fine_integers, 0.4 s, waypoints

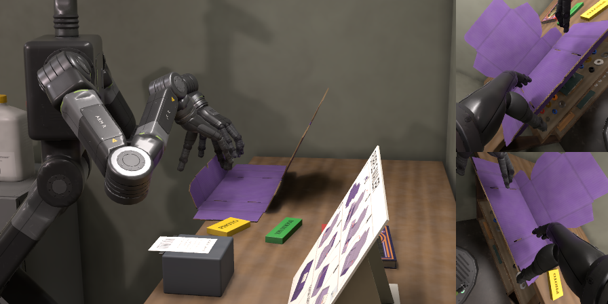R 336 -157 957, -7 -3 -100, 94 33 -7, 96, tips 15 -12 123, 21 106 124, 4 106 125, -13 107 121, -28 104 102. L 389 78 932, 9 -6 -99, -81 58 -11, 96, tips 15 12 123, 21 -106 124, 4 -106 125, -13 -107 122, -28 -104 102. Base. Camera 263 -1927 1398, 7 97 -22, 100 -8 -2
33592,-15673,95709,-17981,-25281,923,9600,1522,-1221,12302,2129,10583,12418,388,10607,12508,-1270,10711,12129,-2817,10404,10242,38929,7825,93239,-14059,27500,-1484,9600,1485,1192,12309,2105,-10581,12418,419,-10641,12530,-1257,-10696,12166,-2798,-10444,10216,0,0,0

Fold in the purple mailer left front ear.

33609,-15695,95698,-17981,-25281,918,9545,1518,-1222,12311,2101,10621,12399,404,10546,12527,-1231,10776,12097,-2851,10462,10189,40800,12158,94410,-11292,29373,281,9600,1489,1196,12325,2103,-10572,12432,428,-10594,12530,-1251,-10672,12150,-2789,-10463,10223,6,12,4
